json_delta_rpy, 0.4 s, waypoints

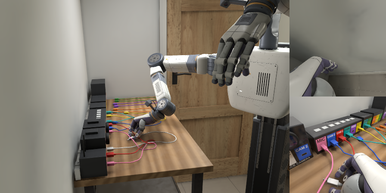R 459 -424 16, 60 0 -80, 1 -100 0, 14, tips 15 27 124, 15 67 125, 6 44 74, -10 41 66, -21 39 60. L 602 170 433, 0 0 -100, -100 0 0, 96, tips 15 12 123, 21 -106 124, 4 -106 125, -13 -107 122, -28 -104 102. Base. Camera 1104 463 551, -61 -74 -29, -77 64 -2

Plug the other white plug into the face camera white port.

{"right": {"position": {"x": 0.0, "y": 0.0, "z": -3.0}, "rotation": {"roll": 0.0, "pitch": 0.0, "yaw": -0.1}, "grip": 0.04, "thumb": {"thumb_x": -0.3, "thumb_y": 6.6, "thumb_z": 0.2}, "index": {"index_x": 0.1, "index_y": -7.9, "index_z": 0.1}, "middle": {"middle_x": -0.4, "middle_y": 0.3, "middle_z": -0.1}, "ring": {"ring_x": 0.0, "ring_y": 0.0, "ring_z": 0.2}, "little": {"little_x": 0.6, "little_y": 0.1, "little_z": -0.5}}, "left": {"position": {"x": 0.1, "y": 0.0, "z": 0.0}}, "base": {"forward": 0.1, "left": 0.0, "turn_left": 0.0}}
